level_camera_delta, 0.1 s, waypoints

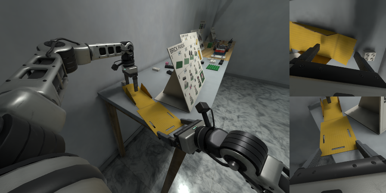R 107 327 254, -42 57 71, 86 0 51, 110. L -80 312 550, 6 100 -7, -53 10 85, 110. Base. Head 38 36. Camera 345, 0 58 81, 100 0 0

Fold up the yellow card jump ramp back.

R501510500497499498500 L501525498507500507500 B500500500 E497499
